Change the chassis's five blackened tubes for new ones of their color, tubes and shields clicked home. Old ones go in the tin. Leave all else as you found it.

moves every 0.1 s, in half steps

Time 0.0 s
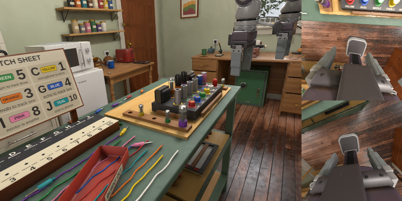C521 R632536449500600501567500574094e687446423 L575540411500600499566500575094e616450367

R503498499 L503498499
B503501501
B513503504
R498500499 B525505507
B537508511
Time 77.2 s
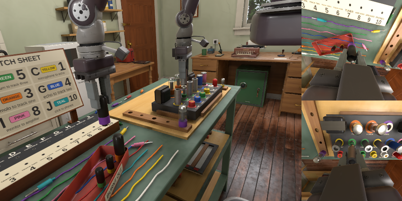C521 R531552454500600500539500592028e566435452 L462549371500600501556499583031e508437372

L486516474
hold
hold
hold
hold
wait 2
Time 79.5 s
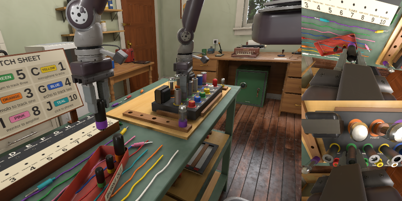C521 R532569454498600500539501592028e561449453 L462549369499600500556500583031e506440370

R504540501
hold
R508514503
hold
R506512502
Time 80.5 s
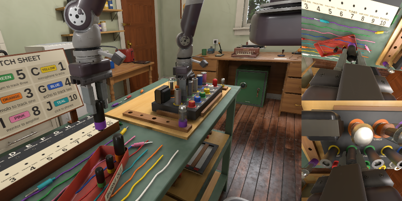C521 R532572454500600500539500592028e561451452 L461550369500600500556500583031e507440370

hold
R504494499500500500514 L504510495
L504524493
L504540495
L503550499
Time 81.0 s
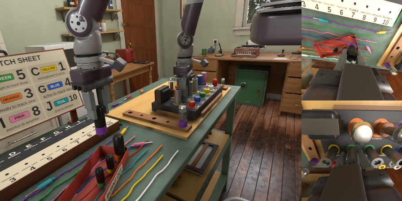C521 R532571454500600500539500592042e561451452 L461555368500600500556500583031e505444369

L504556501
R501496503 L504558501
R502478501 L504558501
R502456501 L504554499
R502438501 L504540499
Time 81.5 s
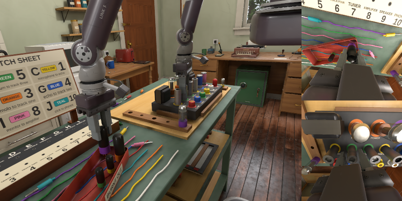C521 R532567454499600500539500592042e562447452 L461571368500600500556500583031e502457369

R507434504500500500504 L504526501
R516450520 L504514501
R528470541 L504508501500500500514
R542488563
R551500574
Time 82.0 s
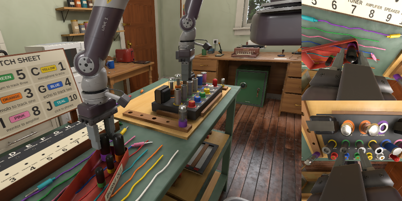C521 R537556462499600500539500592046e567436458 L461576368500600500556500583045e502462369

R555506580
R554506577
R545506561
R530504542 L503494499
R518502523 L503474499
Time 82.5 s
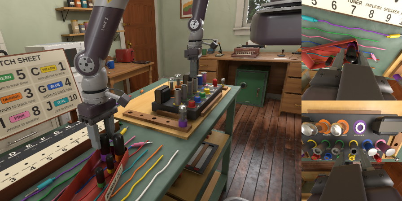C521 R549558479499600500539501592046e572435471 L461575368500600500556500583045e502462369

L502450501
L507438504
L516438510
L540456524
L565476539
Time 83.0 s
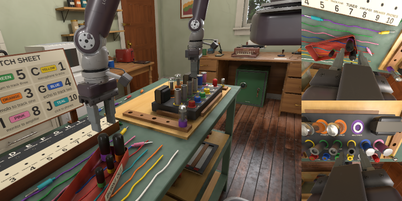C521 R550558480500600500539500592046e572435472 L465562370499600500556500583045e505448371

L582490551
L589496555
L593498557
L595500557
L595500557
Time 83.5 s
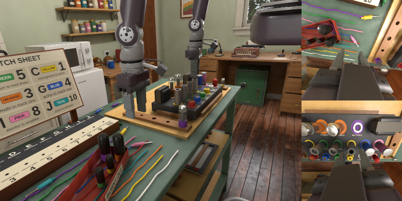C521 R550558480500600500539500592046e572435472 L488561384499600500556501583045e511438381

L595500557
L593500557
L593500557
L593500557
L589500555
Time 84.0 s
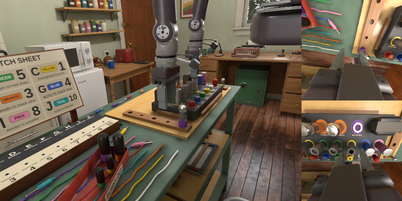C521 R550558480500600500539500592046e572435472 L512562399499600500556500583045e519435397

L573500546
L552500532
L528500516
R501498498
hold
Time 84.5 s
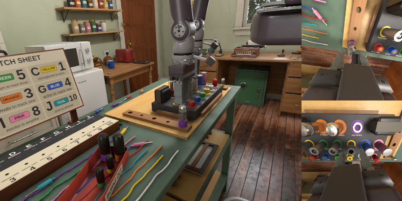C521 R550558480500600500539500592046e572435472 L524562406499600500556501583045e525435406

hold
hold
hold
hold
R503510499 L504510501
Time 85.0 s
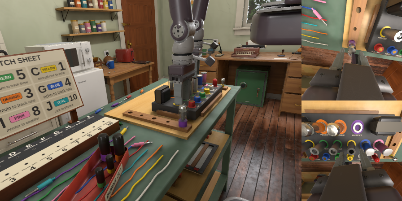C521 R550558480500600500539500592046e572435472 L524562406500600500556500583045e525435406

R503524497 L506524500
R501542496 L506534500
R501552498 L502538501
R502544501 L502534501
R502526501 L503522499
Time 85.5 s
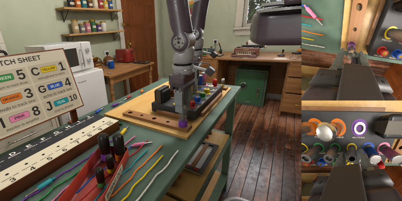C521 R549569480500600500539500592046e568445473 L524571406500600500556500583045e523444408

R504512499 L503512499
R504504499
L503500499
hold
R500500500500500500460 L502500501500500500460
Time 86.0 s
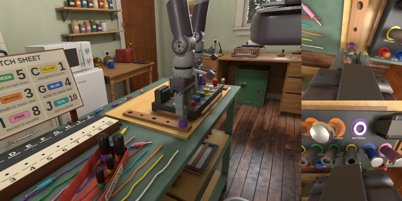C521 R550571480500600500539500592046e568447473 L524573406500600500556500583045e522446408

R501500498500500500460 L502500501500500500460
R503500499500500500471 L502500501500500500469
hold
R502498501 L502498501
R502488501 L503488499
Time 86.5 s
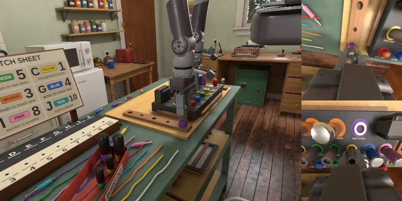C521 R549571480500600500539500592028e568447473 L524573406500600500556500583031e522446408

R502474501 L502474501
R502448501 L504452514
R503430499 L509434530
R504424499 L513424549
R506424506 L512420565
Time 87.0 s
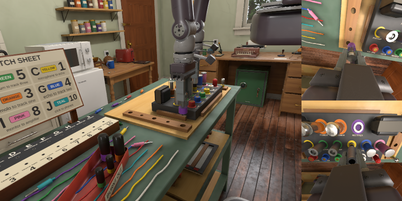C521 R550558480499600500539500592028e572435471 L526559412499600500556500583031e529433410

R517440525 L512420576
R532458544 L511422582
R549476567 L513432587500500500500
R565490583500500500500 L517444592
R569496589 L519458599
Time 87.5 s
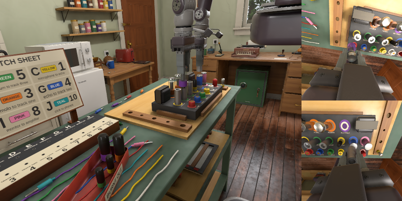C521 R560548494499600499539501592028e582426480 L529541434499600500556501583031e544418416

R568500586 L518472603
R562510580 L517478607
R554524571 L519480608
R545542560 L519482608
R540560551 L519486608
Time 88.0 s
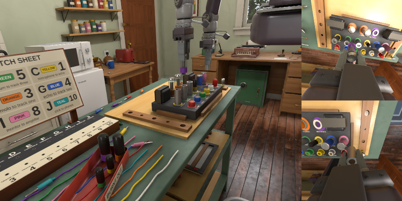C521 R575553514499600499539501592028e592430496 L534535463499600499556501583031e552421426

R537578546 L517492605
R536588544 L516500598
R530576535 L512520582
R522556522 L511542567
R511530510 L509564547
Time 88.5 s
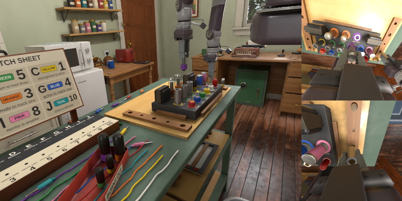C521 R584572525499600499539501592028e594448508 L538538487500600499556501583031e556435438

L506580534
R501498496 L503574522
L502558513
L503532505
hold
